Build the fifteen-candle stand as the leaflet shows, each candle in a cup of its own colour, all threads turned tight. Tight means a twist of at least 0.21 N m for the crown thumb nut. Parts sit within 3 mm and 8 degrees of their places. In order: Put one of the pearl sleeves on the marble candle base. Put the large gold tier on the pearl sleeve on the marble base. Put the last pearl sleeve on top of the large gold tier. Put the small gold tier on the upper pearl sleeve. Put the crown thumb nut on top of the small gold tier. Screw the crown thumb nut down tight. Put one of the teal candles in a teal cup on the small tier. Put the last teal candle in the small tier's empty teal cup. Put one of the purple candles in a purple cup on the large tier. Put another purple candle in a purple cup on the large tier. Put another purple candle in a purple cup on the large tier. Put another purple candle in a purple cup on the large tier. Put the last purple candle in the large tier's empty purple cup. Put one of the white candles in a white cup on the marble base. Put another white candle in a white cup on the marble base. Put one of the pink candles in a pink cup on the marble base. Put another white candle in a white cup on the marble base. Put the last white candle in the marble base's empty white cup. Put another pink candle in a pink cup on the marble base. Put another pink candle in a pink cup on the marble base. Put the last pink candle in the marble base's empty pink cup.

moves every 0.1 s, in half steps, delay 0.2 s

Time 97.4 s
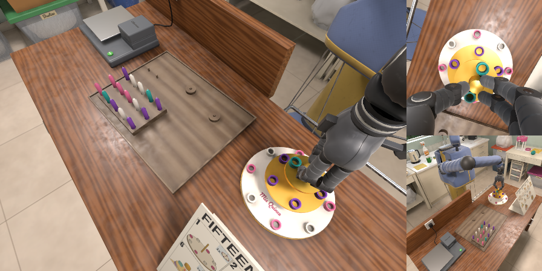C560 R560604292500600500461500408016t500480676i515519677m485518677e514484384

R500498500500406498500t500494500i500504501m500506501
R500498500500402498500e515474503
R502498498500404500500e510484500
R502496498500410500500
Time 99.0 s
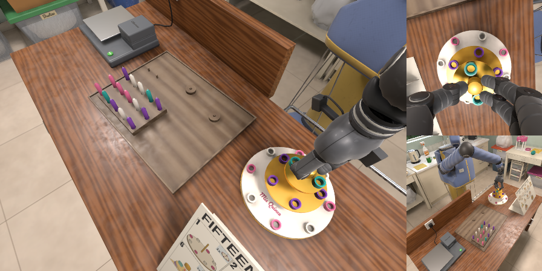C560 R559605291500600500593500537019t500478677i515520678m485520678e525467383

R500500502500600502500i500496500
R504498499500600502500t500501500i500501500m500498500e476534501
R504500499500600500500t500505499i500499499m500494499
R504500499500598502500e479534498
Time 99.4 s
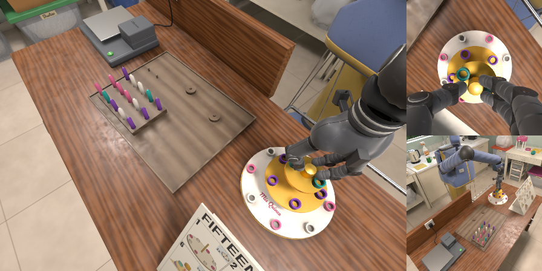C560 R559605292500600500594500466020t500476676i515516678m485522678e520474384

R502500500500600502500t500504499i500498500
R502500500500600502500t500503499i500498500m500495499e481532498
R502500500500600500500t500503499
R502502500500590500500t500503499m500495499e485530497
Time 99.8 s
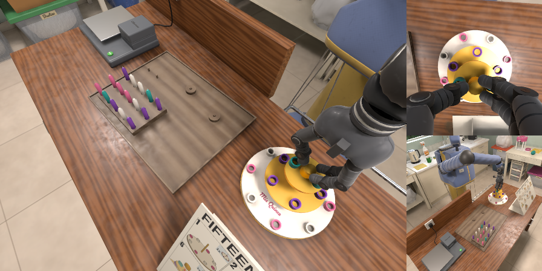C560 R559604292500600500546500411015t500480676i515515677m485520678e515481384

R502502500502554500500i500498500
hold
R500502500500502502500
hold
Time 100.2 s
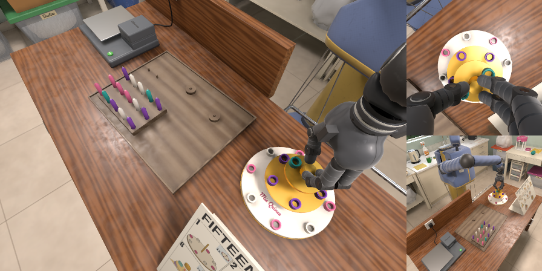C560 R560604291501600500496500400013t500480676i515514677m485518678e513485384

R500502502
Rm500497499
Rt500501500i500499500m500499500
R500500500502490502500t500499500i500501500m500501500
R500500500502454502500t500497500i500502500m500502500
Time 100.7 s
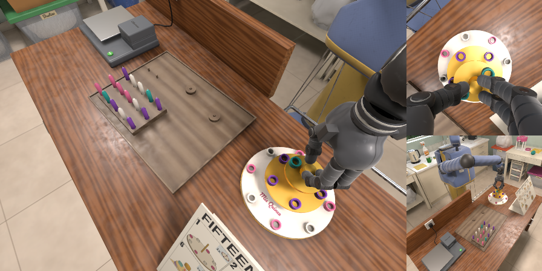C560 R560604291500600499496499400013t500480676i515514677m485518678e513484384

R500500500500418500500t500496500i500504500m500504500e512478499
R500500502500402500500t500495500i500506500m500505500
R500500502500398500500t500494500i500512500m500507500e518470500
R502498498500400500500t500496501i500512500
